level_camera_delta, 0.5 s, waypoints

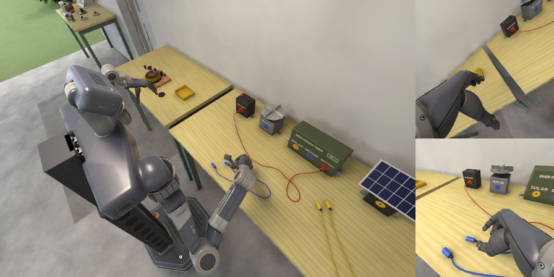R 30 862 537, -45 79 41, 68 0 74, 15, tips 15 26 125, 16 68 126, 6 43 74, -10 40 66, -21 39 59. L -435 695 911, 0 100 0, -79 0 -61, 96, tips 15 12 123, 21 -106 124, 4 -106 125, -13 -107 122, -28 -104 102. Base. Camera 925, -9 77 63, 99 12 0

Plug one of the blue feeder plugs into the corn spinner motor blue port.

R471549526501499501501t500500500i500500500m500500500r500500499l499500500 L500500500 B500500500
